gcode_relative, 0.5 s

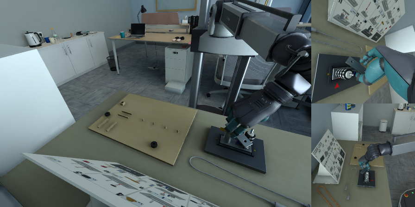R 737 158 103, -27 -17 -95, 77 -63 -10, 33, tips 16 23 122, 24 72 123, 6 72 123, -9 32 78, -18 32 71. Base. Camera 1119 88 443, -70 -40 -59, -46 89 -6

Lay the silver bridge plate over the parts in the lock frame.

G91 G1 X-0.8 Y0.1 Z-4.3 A0.0 B0.0 C0.0 S24.8
M100 (thumb) -0.9 3.8 0.0
M100 (index) 0.0 -4.4 0.0
M100 (middle) 0.0 -4.1 0.0
